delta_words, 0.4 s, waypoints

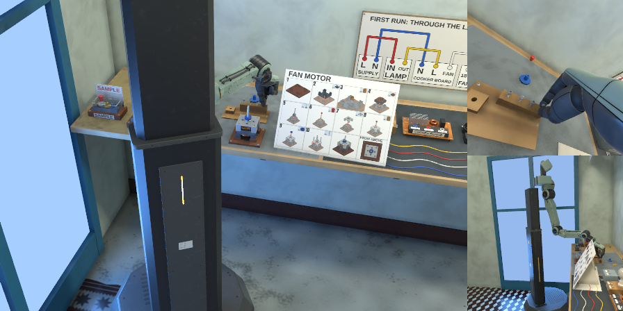R 138 1119 1956, 2 100 5, 39 -6 92, 0, tips 19 46 148, 22 64 151, 8 53 77, -13 51 69. Base. Camera 1183, 1 58 81, 100 -1 0

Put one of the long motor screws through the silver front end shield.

R left 1 down 3 tipaway 0t500499500i500501500m500500500r500500500 B500500500
